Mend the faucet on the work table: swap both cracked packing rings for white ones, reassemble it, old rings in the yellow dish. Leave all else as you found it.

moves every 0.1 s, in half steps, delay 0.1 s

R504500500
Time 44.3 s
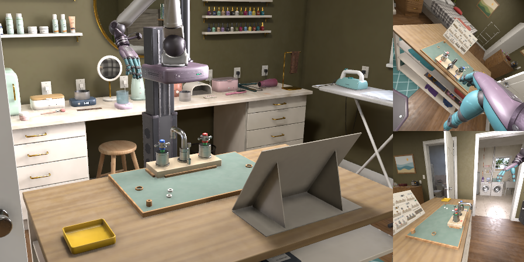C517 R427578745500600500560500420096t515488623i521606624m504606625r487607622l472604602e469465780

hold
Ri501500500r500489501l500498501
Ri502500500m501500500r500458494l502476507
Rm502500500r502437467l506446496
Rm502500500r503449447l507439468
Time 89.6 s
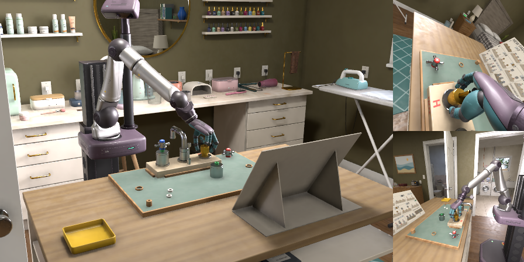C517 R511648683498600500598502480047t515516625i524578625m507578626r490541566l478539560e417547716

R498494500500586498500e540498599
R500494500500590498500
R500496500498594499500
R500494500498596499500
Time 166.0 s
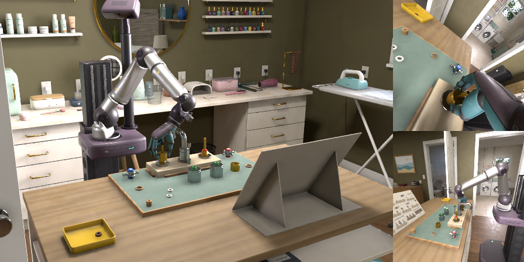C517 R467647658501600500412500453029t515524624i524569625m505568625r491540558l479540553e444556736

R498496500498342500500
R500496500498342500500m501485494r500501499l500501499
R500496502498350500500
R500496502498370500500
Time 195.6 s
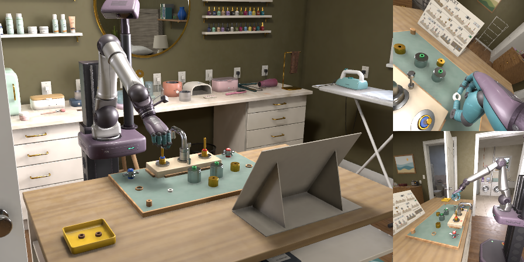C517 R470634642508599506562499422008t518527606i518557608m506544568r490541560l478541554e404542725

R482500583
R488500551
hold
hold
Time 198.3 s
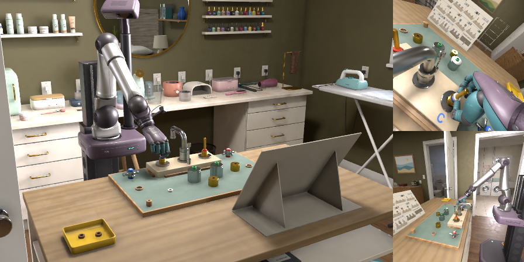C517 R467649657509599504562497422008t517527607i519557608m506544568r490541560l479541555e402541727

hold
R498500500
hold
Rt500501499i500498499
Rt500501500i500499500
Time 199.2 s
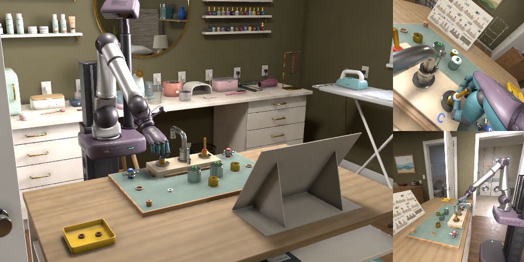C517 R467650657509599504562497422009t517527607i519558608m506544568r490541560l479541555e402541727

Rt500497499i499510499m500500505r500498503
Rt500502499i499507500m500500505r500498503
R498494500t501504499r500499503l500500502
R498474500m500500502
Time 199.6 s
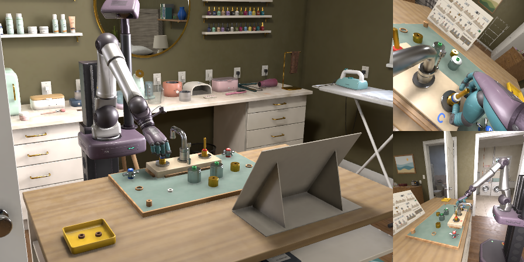C517 R467650657509599504562497422021t516521607i517570607m506544572r490540563l478541557e402541727

R498446500
R500404498t500501500r500501501l500499501
R501376489
R510384450500502500500
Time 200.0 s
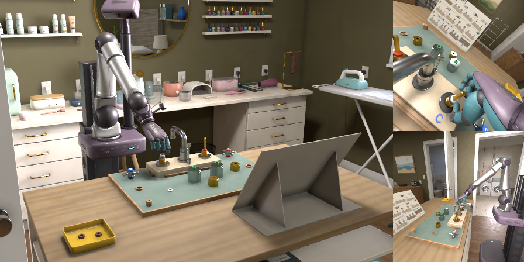C517 R467644657509599504562497422019t517523607i517571608m506544574r490540565l478540558e400541731

R519414404r500500501l501499501
R527452363502504501500
R533480339502506501500
R536504332502506501500
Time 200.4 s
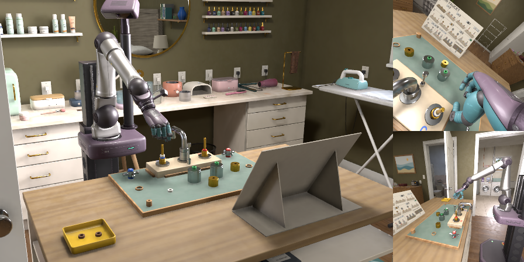C517 R470629646509599504562498421018t517524607i517571608m506544574r490540566l479539560e401541730

R534524334502506501500
R532558349
R527592369500504500500
R519626404
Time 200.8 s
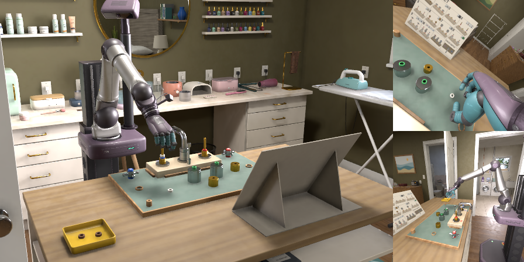C517 R476631621508599506559500420018t517524607i517571608m506544574r490540566l479539560e412548710

R511644437
R504636468500502498500
R501614487
R499574496
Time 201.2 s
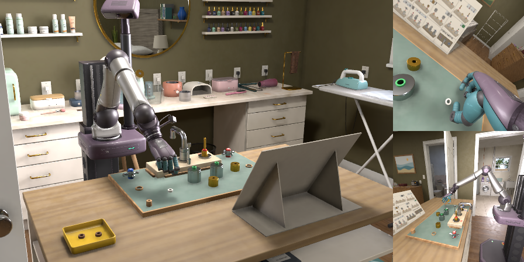C517 R478650609508599506559500419018t517524607i517571608m506544574r490540566l479539560e418557695

hold
hold
hold
hold
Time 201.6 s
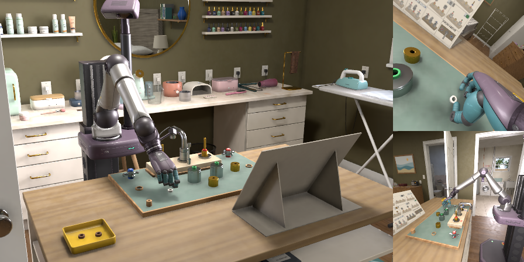C517 R478660608509599506558500419018t517524607i517571608m506544574r490540566l479539560e419561690

hold
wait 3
R497512503
R497524505
R497536505
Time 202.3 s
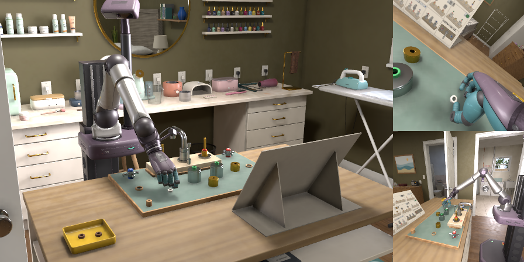C517 R478660608509599506558500419018t517524607i517571608m506544574r490540566l479539560e419561690

R497538505
R499528502
hold
hold
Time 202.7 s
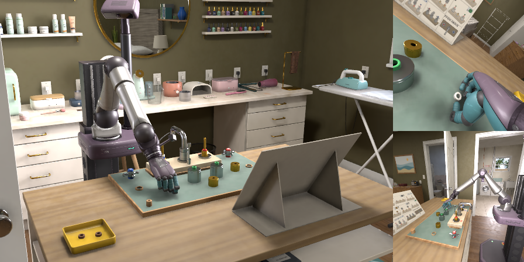C517 R478666608509599506558500419018t517524607i517571608m506544574r490540566l479539560e419562688

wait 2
Ri500499500
Rt501505500i501495500
hold
Ri501495500
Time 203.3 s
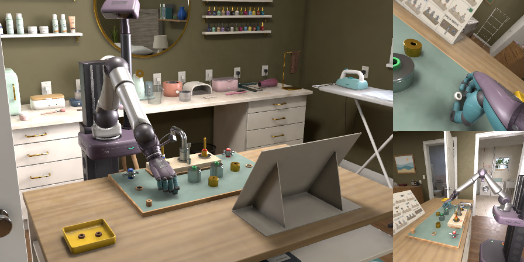C517 R478666608509599506558500419016t517525606i517568608m506544574r490540566l479539560e419563687

Ri500495500
Ri500495500
Rt499498500i500495500
Ri501495500
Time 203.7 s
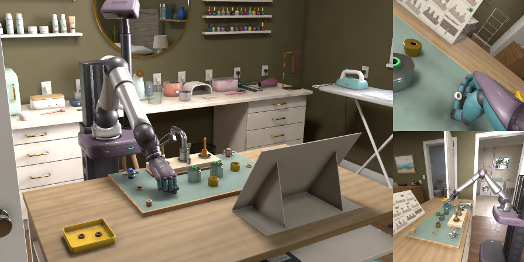C517 R478666608509599506558500419010t518528606i518562608m506544574r490540566l479539560e419563687

Ri501495500
Rt500498500i501495500
Ri500495500
Rt501502499i500499499r500500499
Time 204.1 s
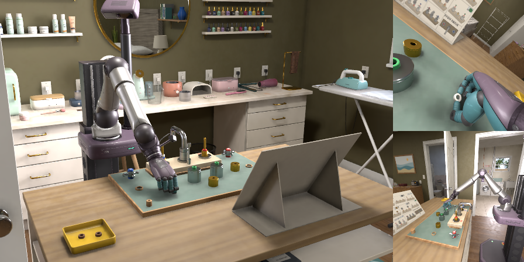C517 R478666608509599506558500419010t517526606i519558608m506544574r490540566l479539560e419563687

Rt500506499i500498498m500500497r500500497l500500498
Rl501500497
Rt500504499i501497499m500500497r500500497
Rm500500497r500500497l501501497
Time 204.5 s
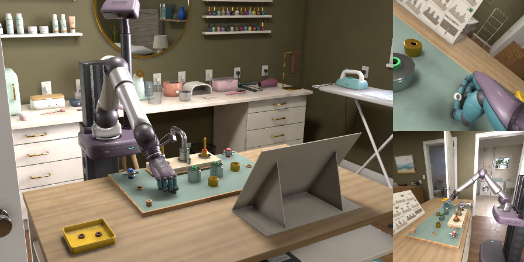C517 R478666609509599506558500419007t517529606i518558608m507544571r490540564l479539558e419563687

Ri501495498m500500497r500500497
Rm500500497r500500497l500500498
Rm500500497r500500497l500500498
hold
R498486500m500500497r500501498l500501498
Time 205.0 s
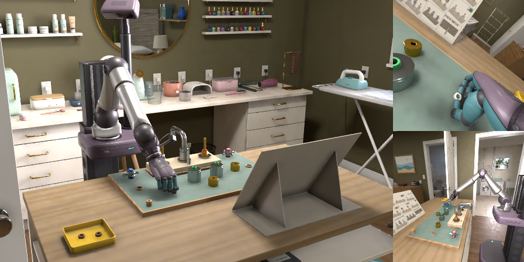C517 R478666608509599506558500419007t518529606i519559608m507544567r490540560l479539554e419563687

R499462502
R500428502
R501396504t499501499m500501499r500502499l500501499e507464552
R509376510e509460562
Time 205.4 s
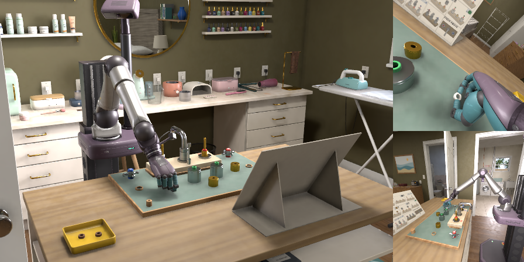C517 R478664608509599506558500419007t518529606i519559608m507544565r490541558l479540553e418561689

R520370522e511460567
R538380542e511462569
R555398560
R571424577
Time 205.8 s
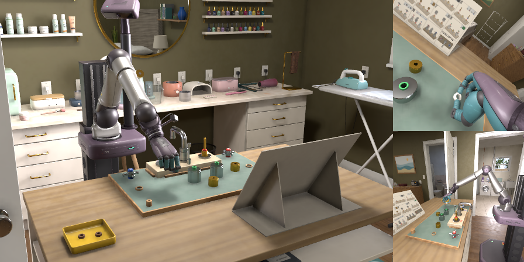C517 R481644611509599506558500419008t517529606i519558608m507545564r490542557l478541552e420555699

R583452590
R587472600
R587486606
R580494612
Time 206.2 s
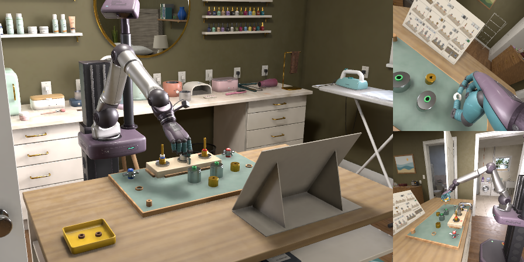C517 R492635623509599506558500419008t517529606i519558608m507545564r490542557l478541552e423551709

R571498618
R561498625
R548498630
R537498635
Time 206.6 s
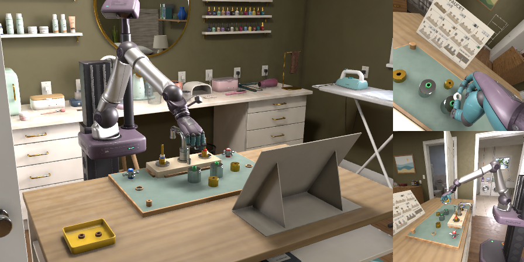C517 R504635640509599506558500419008t517529606i519558608m507545564r490542557l478541552e427549719

R525498638
R517498640
R511500640
R507500632
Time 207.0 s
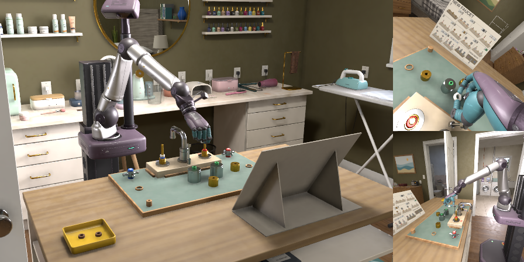C517 R509634660509599506558500419008t517529606i519558608m507545564r490542557l478541552e425546731

R505500616
R502498588
R500498556500500502500
R499498527
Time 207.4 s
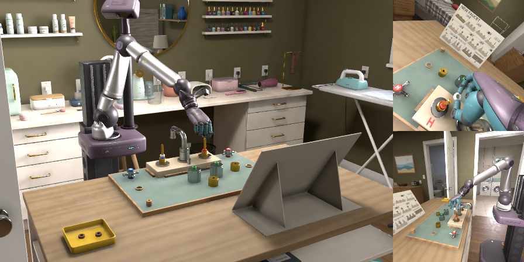C517 R511635679509599506558500419008t517529606i519558608m507545564r490542557l478541552e421544739

hold
hold
hold
hold
hold
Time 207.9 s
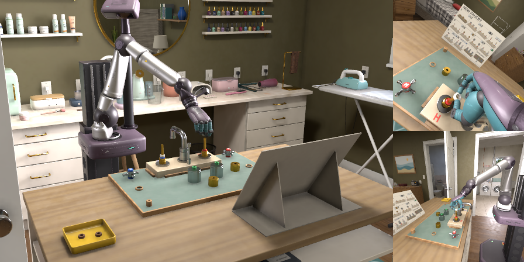C517 R511635682508600506558500419008t517529606i519558608m507545564r490542557l478541552e420544741

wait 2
R497498497497500497500
R499498494496500493500
R499502494
R499506496
R498510499
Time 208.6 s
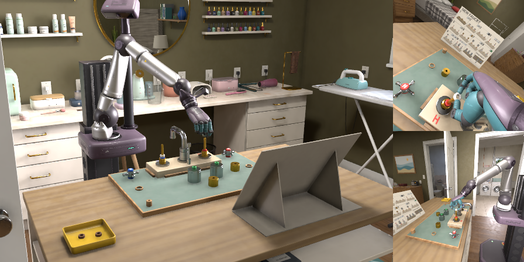C517 R511635681511599505558498419008t517529606i519558608m507545564r490542557l478541552e420544741

R498512500
R498512500
R498516500
R498530500
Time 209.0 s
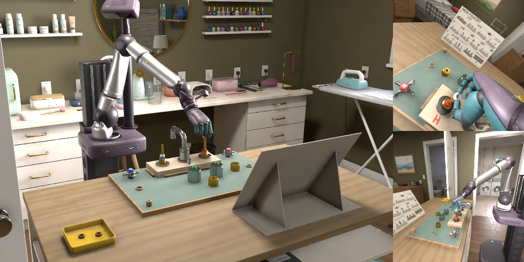C517 R511636681511599504558497419008t517529606i519558608m507545564r490542557l478541552e421544741

R498546500
R496558501
R498562500
R496552501
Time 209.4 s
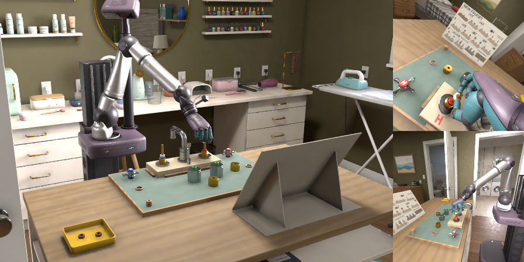C517 R511643681511599504558497419008t517529606i519558608m507545564r490542557l478541552e424545741

R498538500
hold
hold
R496502501
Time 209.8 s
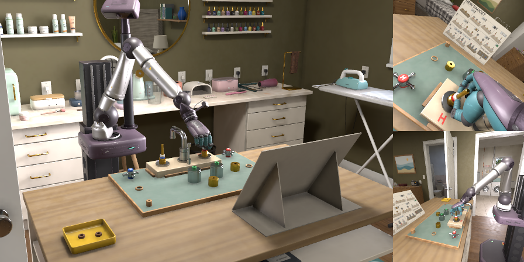C517 R511649681511599504558497419008t517529606i519558608m507545564r490542557l478541552e428547741

R496500501
hold
hold
Rt500501500i501497499
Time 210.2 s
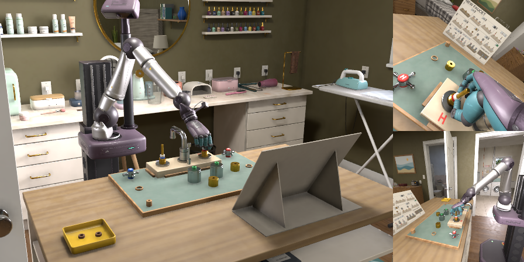C517 R511650681511599504558497419008t517529606i519558608m507545564r490542557l478541552e428547741

Rt501500500i500499500
Rt500498500i500502500
Rt499495500i499504499
Rt498491500i498512499m500499503r500500502l500500502
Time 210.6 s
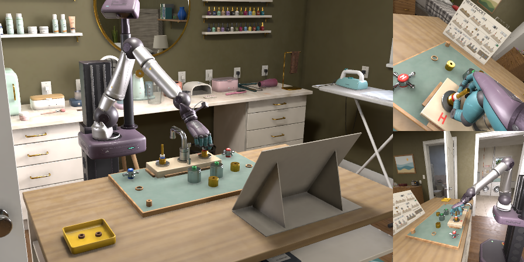C517 R511650681511599504558497419010t517527606i519560608m507545564r490542557l478541552e428547741

Rt499493500m500499505l501498503
Rt501500500i499507500m500500506r500497504l501498505
Rt501503500m500500506r500497504l500499504
R498488500m500500505r500498504l500500504
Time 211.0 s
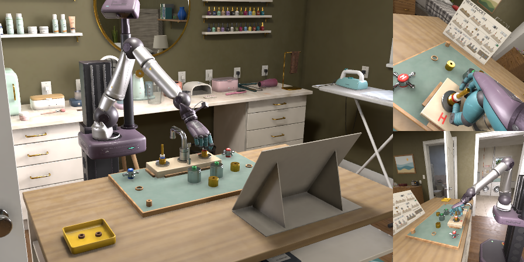C517 R511650681511599504558497419021t517522607i517571608m507544569r491541561l479539556e428547741

R498470500l500500502
R498440500r500500502l500500502
R498408500m500500501r500500502
R496396501
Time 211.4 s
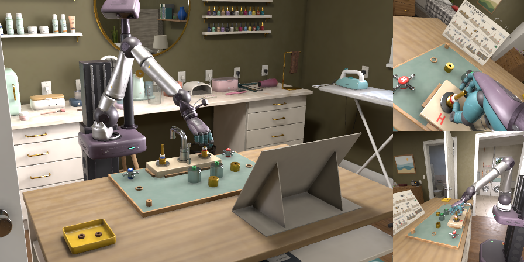C517 R511647681511599504558497419019t517524607i517571608m507544573r491539564l479539559e426546741

R496400501r500501501
R496424501
hold
hold
